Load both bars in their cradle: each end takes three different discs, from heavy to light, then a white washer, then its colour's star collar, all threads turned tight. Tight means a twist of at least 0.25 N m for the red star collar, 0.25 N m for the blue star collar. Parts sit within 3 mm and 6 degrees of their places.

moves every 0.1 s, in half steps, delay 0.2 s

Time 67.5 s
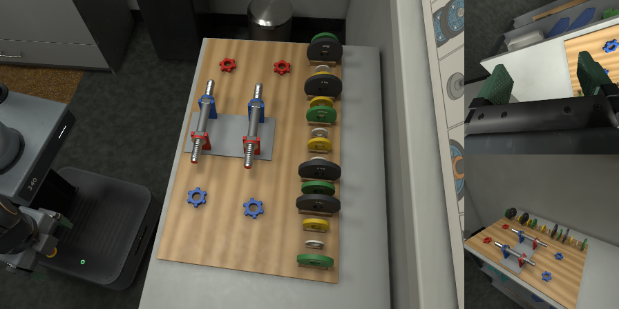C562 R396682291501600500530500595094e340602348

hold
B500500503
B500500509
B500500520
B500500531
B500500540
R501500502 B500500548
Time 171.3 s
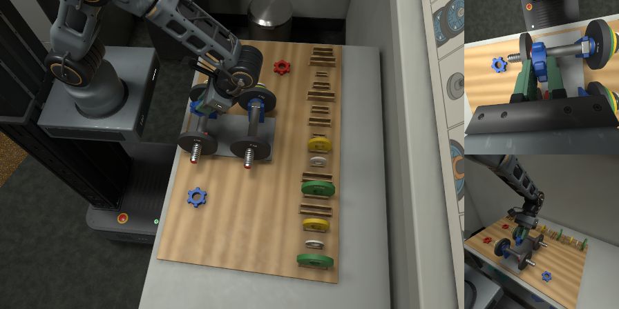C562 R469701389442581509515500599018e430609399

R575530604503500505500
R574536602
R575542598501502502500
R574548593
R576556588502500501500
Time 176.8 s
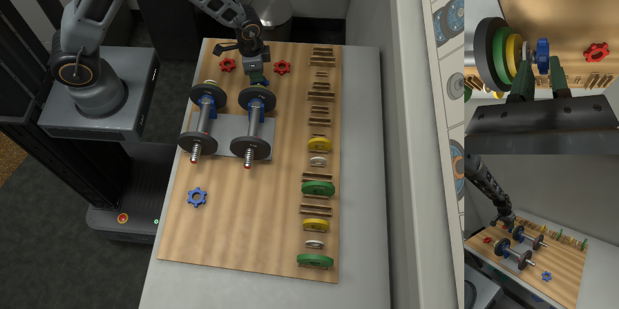C562 R503724428511599494500506600025e438615419

R495476515476436530540
R499484523475428534540
R500494527474424538535
R502502528474426544500
R505506526473428546500
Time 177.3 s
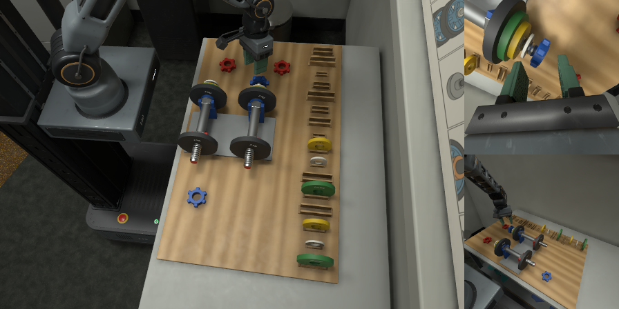C562 R502718432494597476444517581049e439617424

R505510525475428549500
R503512524476430551500
R504516520475432555500
R507518519474434557500
R508522515471438560500
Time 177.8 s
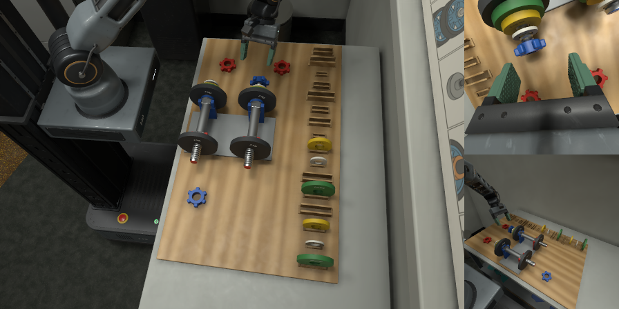C562 R503720439480582446404494527070e448630436

R507524512471444562500
R506530508470448566500
R508532502470452566500
R507532492470460566500
R504528480468466564500
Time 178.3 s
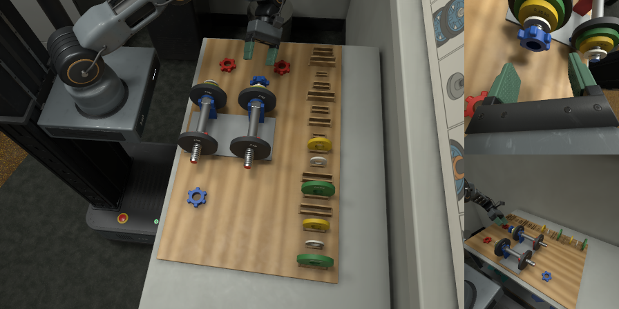C562 R504726442477551417420442486070e454652447

R501524469469474560500
R501518463473480555500
R500512460476486545500
R497506461481490536500
R496502463484494526500
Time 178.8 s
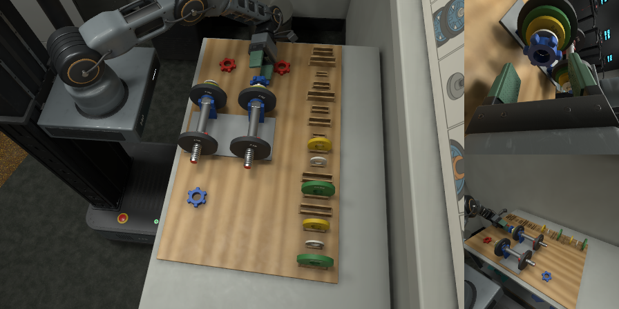C562 R505732436481519404462408489070e456671450

R497498468488498519500
R497498474492498514500
R498498480495498509500
hold
R499500496
